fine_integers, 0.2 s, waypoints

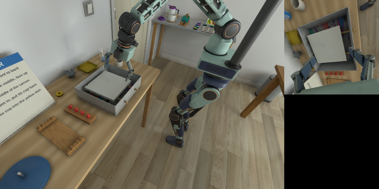R 476 477 166, 25 1 -97, -97 -1 -25, 125. Base. Camera 107 1002 641, 26 -66 -70, -89 -44 9
47635,47667,16584,-20982,20699,-2586,12544,0,0,0

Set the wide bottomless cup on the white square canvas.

48147,46569,16533,-21557,20097,-3048,8543,1,-12,0
